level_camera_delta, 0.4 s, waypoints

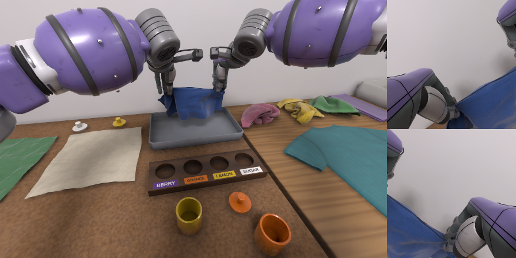R 82 194 523, -5 97 23, -19 -24 95, 0, tips 16 35 124, 22 48 125, 7 46 123, -12 47 121. L -81 195 491, -5 97 24, 17 24 -95, 0, tips 17 -41 125, 22 -52 126, 4 -47 125, -13 -47 122. Base. Head -12 35. Camera 365, 0 58 81, 100 0 0

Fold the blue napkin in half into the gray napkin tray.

R503499502501500499500t505537482i496476488m498492496 L498498501500499500500t503461477i496526487m501511493r500499500
